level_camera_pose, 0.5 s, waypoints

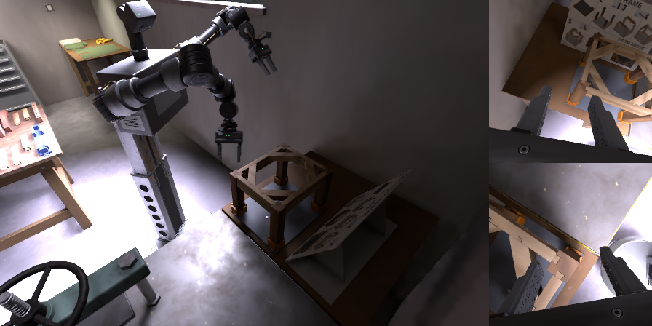R -91 641 824, -4 91 -41, -100 -1 8, 70. L 111 397 1191, 52 73 -45, -66 0 -75, 45. Base. Camera 1801, -3 63 78, 100 4 0
R477660456496591459400499508070 L528599548552573455434500425045 B500500500

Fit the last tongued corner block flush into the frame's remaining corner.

R476660456495591460400498508070 L528599548551573455434500425045
